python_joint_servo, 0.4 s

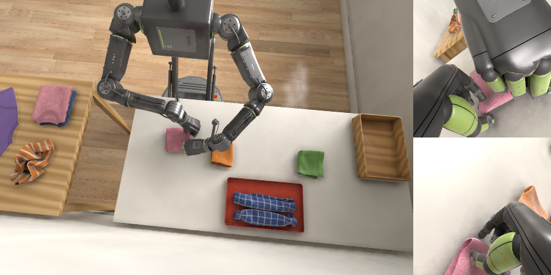R joints 73 12 -86 94 69 -66 -20, 424 78 21, 23 -21 -95, -11 96 -24, 12, tips 15 28 124, 15 66 125, 6 43 74, -10 40 66, -21 39 59. L joints 56 37 -62 80 105 -60 -58, 510 89 21, 0 -24 -97, -11 97 -23, 12, tips 15 -27 125, 15 -65 125, 6 -44 74, -10 -40 66, -22 -39 60. Torso joints 371. Base. Camera 782 202 1125, -29 -3 -96, -11 99 0
right.servo_j([1.266, 0.212, -1.509, 1.644, 1.212, -1.152, -0.345])
right.gripper.move(0.012)
right.move_thumb(0.015, 0.028, 0.124)
right.move_index(0.015, 0.066, 0.125)
right.move_middle(0.006, 0.043, 0.074)
right.move_ring(-0.010, 0.040, 0.066)
right.move_little(-0.021, 0.039, 0.059)
left.servo_j([0.982, 0.642, -1.080, 1.396, 1.831, -1.052, -1.018])
left.gripper.move(0.012)
left.move_thumb(0.015, -0.027, 0.125)
left.move_index(0.015, -0.065, 0.125)
left.move_middle(0.006, -0.044, 0.074)
left.move_ring(-0.010, -0.040, 0.066)
left.move_little(-0.022, -0.039, 0.060)
torso.move(0.371)
base.move(0.000, 0.000, 0.000)

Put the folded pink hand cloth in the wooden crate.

right.servo_j([1.268, 0.206, -1.512, 1.637, 1.211, -1.159, -0.346])
right.gripper.move(0.005)
right.move_thumb(0.015, 0.032, 0.124)
right.move_index(0.016, 0.061, 0.125)
right.move_middle(0.006, 0.044, 0.074)
right.move_little(-0.021, 0.039, 0.060)
left.servo_j([0.981, 0.639, -1.082, 1.390, 1.830, -1.053, -1.021])
left.gripper.move(0.005)
left.move_thumb(0.015, -0.033, 0.125)
left.move_index(0.015, -0.062, 0.126)
